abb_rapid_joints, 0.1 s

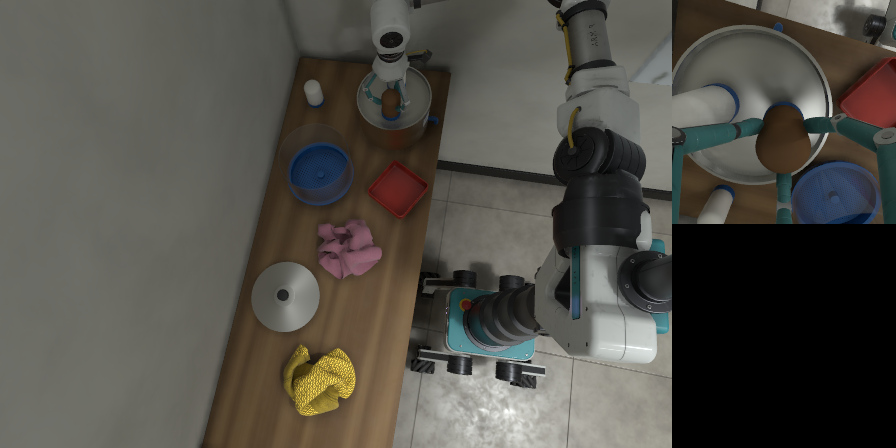R joints 36 90 -42 100 -92 84 118, 397 -503 195, 0 0 -100, 32 95 0, 44, tips 0 -29 199, 24 14 199, -26 15 199. Torso joints 443. Base. Camera 325 131 1276, 15 -25 -96, -98 -13 -12
MoveAbsJ [36.4,90.2,-42.5,99.7,-91.6,83.7,118.3], vmax, fine, tool0;
g_MoveTo 44.5;
Set_thumb [0.0,-28.6,198.9];
Set_index [24.2,13.7,199.3];
Set_middle [-25.6,14.6,199.3];
Set_torso [443.3];
Set_base [0.0,0.0,0.0];

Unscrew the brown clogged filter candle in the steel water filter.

MoveAbsJ [36.0,90.1,-41.9,99.7,-91.5,83.7,78.1], vmax, fine, tool0;
g_MoveTo 29.8;
Set_thumb [0.0,-8.0,193.3];
Set_index [-1.2,-1.0,190.5];
Set_middle [0.5,0.1,190.4];
Set_base [0.0,0.1,0.0];
